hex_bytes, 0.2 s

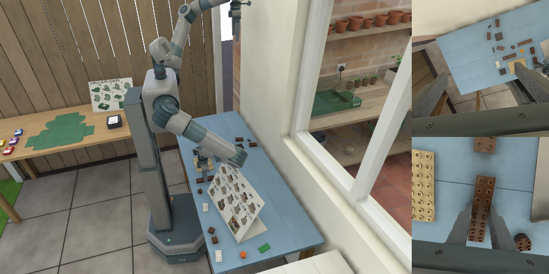R -95 1341 1289, 0 100 0, 22 0 -97, 30. L 160 541 1798, 0 100 0, 7 0 -100, 128. Base. Camera 1358, -4 60 80, 100 7 0

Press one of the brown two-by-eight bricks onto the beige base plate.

7FB76773580D80397BFDE804800802800800800000800800800
